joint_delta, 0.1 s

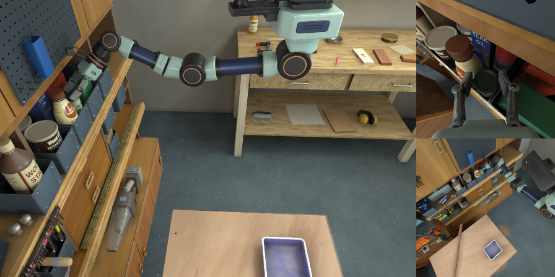R joints 12 74 41 35 -73 140, 789 -43 325, 70 41 -59, 50 -86 0, 54. Torso joints 586. Base. Camera 417 905 930, -10 -73 -68, -99 13 0

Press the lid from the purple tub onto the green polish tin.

R500496502500501499515 B500500500
